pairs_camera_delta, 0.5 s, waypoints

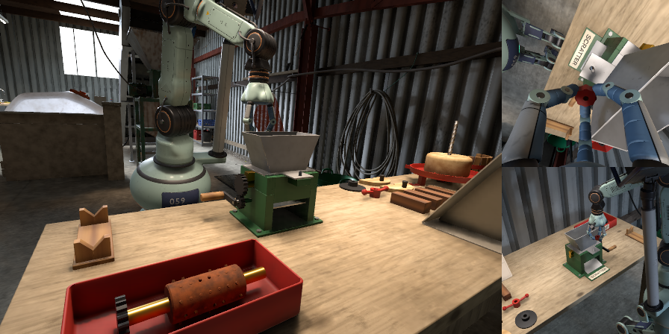R 14 -98 784, -5 98 21, 49 21 -85, 25, tips 0 -20 146, 18 11 146, -19 10 146. Base. Camera 314, 5 -97 -22

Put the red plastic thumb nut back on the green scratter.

position x=+20 y=+36 z=+18 rotation rx=-0.5 ry=-0.1 rz=-0.5 grip=-14 thumb thumb_x=+0 thumb_y=+14 thumb_z=-7 index index_x=-17 index_y=-10 index_z=-10 middle middle_x=+18 middle_y=-10 middle_z=-9 | base forward=+0 left=+0 turn_left=+0.0
